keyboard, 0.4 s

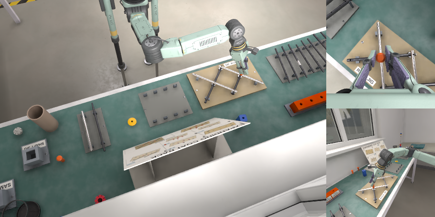R 430 1001 675, 43 87 -24, -51 2 -86, 23. Base. Camera 1094, 2 91 41, 100 -2 0

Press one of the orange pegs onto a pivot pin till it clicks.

> a1 r8 w1 z14
